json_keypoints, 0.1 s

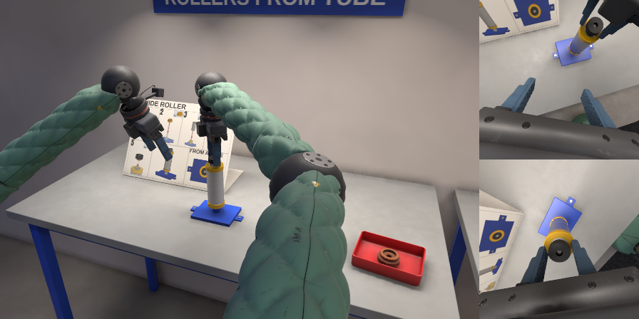R 934 266 193, -1 0 -100, -66 -75 0, 41. L 815 366 244, 35 -14 -93, -36 -93 0, 78. Base. Camera 128 -257 633, 80 43 -42, 48 -88 -1
{"right": {"points": [934.2, 265.4, 313.2, 953.6, 288.6, 193.2, 913.5, 242.7, 193.3]}, "left": {"points": [773.0, 382.3, 354.7, 797.7, 319.9, 243.7, 833.0, 411.6, 243.5]}, "base": [0.0, 0.0, 0.000]}

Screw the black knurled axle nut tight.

{"right": {"points": [933.7, 264.3, 313.3, 940.1, 294.7, 193.5, 926.3, 235.3, 193.2]}, "left": {"points": [772.9, 382.3, 354.7, 797.7, 319.9, 243.8, 832.9, 411.6, 243.6]}, "base": [0.0, 0.1, 0.000]}
